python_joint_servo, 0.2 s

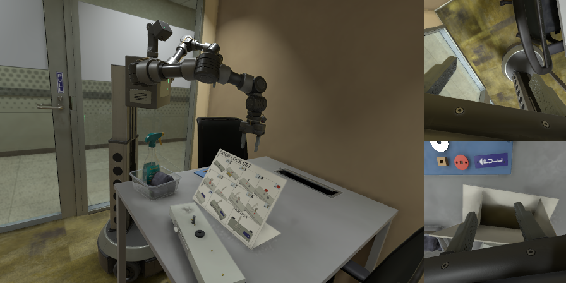R joints 101 29 -120 60 -73 20 -119, 641 -374 1031, 0 0 -100, 87 -49 0, 56. L joints -15 138 18 106 -70 43 129, 426 468 1283, 0 0 -100, 0 -100 0, 110. Torso joints 830. Base. Camera 464 -1387 1313, 0 97 -26, 99 3 10
right.servo_j([1.759, 0.512, -2.088, 1.052, -1.278, 0.346, -2.084])
right.gripper.move(0.056)
left.servo_j([-0.267, 2.414, 0.315, 1.857, -1.220, 0.743, 2.251])
left.gripper.move(0.110)
torso.move(0.830)
base.move(0.000, 0.000, 0.000)

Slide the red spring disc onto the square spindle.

right.servo_j([1.691, 0.423, -2.092, 0.999, -1.216, 0.345, -2.119])
left.servo_j([-0.266, 2.415, 0.316, 1.859, -1.220, 0.743, 2.253])
